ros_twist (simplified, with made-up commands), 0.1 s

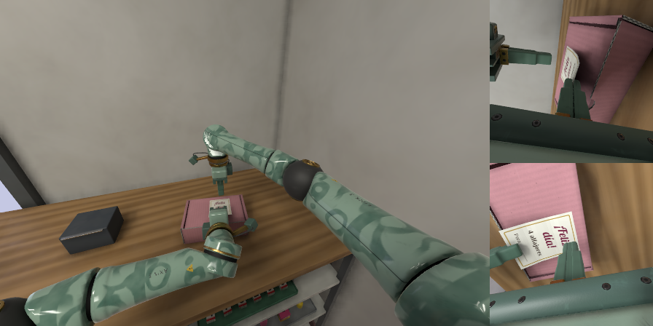R 660 -202 116, 2 -1 -100, 95 -31 2, 0. L 572 -162 92, 89 -29 -36, -34 12 -93, 0. Base. Camera 176 -43 484, 79 -42 -44, -47 -88 0

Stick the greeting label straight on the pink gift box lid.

right_twist: {linear: {x: -0.004, y: 0.004, z: -0.075}, angular: {x: 0.00, y: 0.03, z: -0.04}}
right_gripper: {position: 0.000}
left_twist: {linear: {x: 0.000, y: 0.000, z: 0.000}, angular: {x: 0.00, y: 0.00, z: 0.00}}
left_gripper: {position: 0.000}
cmd_vel: {linear: {x: 0.000, y: 0.000}, angular: {z: 0.00}}
